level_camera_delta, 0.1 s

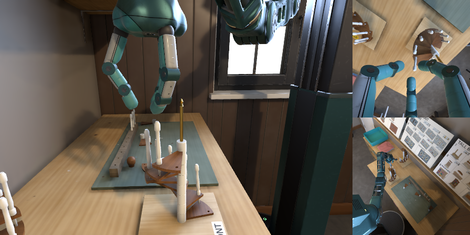R -42 62 302, -7 100 -3, 99 7 10, 31, tips 0 -24 152, 20 12 152, -20 12 152. Base. Camera 337, 0 28 96, 100 1 0

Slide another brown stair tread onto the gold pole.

R481506527490519504501t500500500i500500500m500500500 B500500500
